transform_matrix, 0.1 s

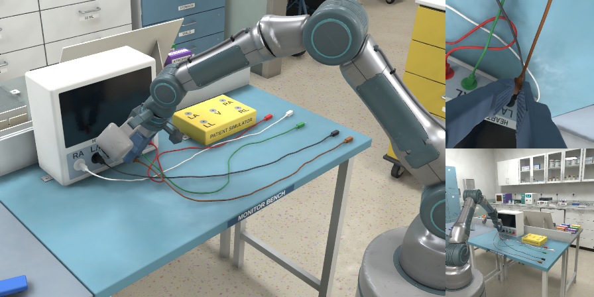R 581 488 91, 40 30 -86, -58 82 2, 10. Base. Camera -559 832 805, 76 -40 -50, -45 -89 3
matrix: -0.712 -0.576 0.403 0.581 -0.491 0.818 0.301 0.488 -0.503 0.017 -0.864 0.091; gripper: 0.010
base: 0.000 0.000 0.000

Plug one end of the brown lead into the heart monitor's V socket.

matrix: -0.777 -0.425 0.464 0.617 -0.363 0.905 0.222 0.486 -0.515 0.004 -0.857 0.078; gripper: 0.000
